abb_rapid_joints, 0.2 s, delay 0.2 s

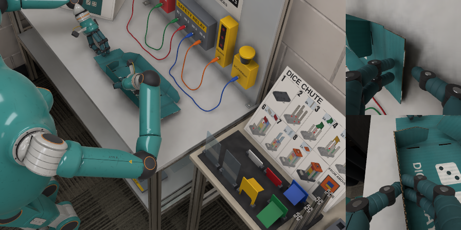R joints 66 33 -38 96 86 -74 64, 468 50 67, -10 70 -71, 98 -4 -18, 0, tips 0 -8 143, 12 4 145, -12 7 145. L joints 53 74 -42 89 122 -63 -66, 503 259 33, 7 -70 -71, -21 69 -69, 24, tips 0 20 146, 12 -20 147, -12 -20 147. Torso joints 442. Base. Camera -88 -1018 1527, 35 46 -81, 82 -58 3
T_ROB_R: MoveAbsJ [65.5,33.2,-37.8,95.6,85.6,-74.5,64.4], vmax, fine, tool0;
T_ROB_R: g_MoveTo 0.0;
T_ROB_R: Set_thumb [0.0,-7.7,143.3];
T_ROB_R: Set_index [11.5,3.8,145.3];
T_ROB_R: Set_middle [-11.5,7.0,144.9];
T_ROB_L: MoveAbsJ [53.1,74.1,-42.1,88.8,121.8,-63.1,-65.7], vmax, fine, tool0;
T_ROB_L: g_MoveTo 23.6;
T_ROB_L: Set_thumb [0.0,20.4,145.7];
T_ROB_L: Set_index [11.5,-20.1,146.9];
T_ROB_L: Set_middle [-11.5,-20.4,146.9];
Set_torso [441.7];
Set_base [0.0,0.0,0.0];

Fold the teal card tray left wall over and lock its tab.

T_ROB_R: MoveAbsJ [65.8,33.2,-37.7,95.6,85.8,-74.7,64.7], vmax, fine, tool0;
T_ROB_R: Set_thumb [0.0,13.3,130.6];
T_ROB_R: Set_index [11.5,-15.2,135.3];
T_ROB_R: Set_middle [-11.5,-10.2,136.1];
T_ROB_L: MoveAbsJ [52.2,74.6,-42.3,91.7,120.9,-60.9,-63.6], vmax, fine, tool0;
T_ROB_L: g_MoveTo 24.0;
T_ROB_L: Set_thumb [0.0,21.4,145.7];
T_ROB_L: Set_index [11.5,-20.6,146.7];
T_ROB_L: Set_middle [-11.5,-20.8,146.8];
Set_base [0.0,-0.1,0.0];
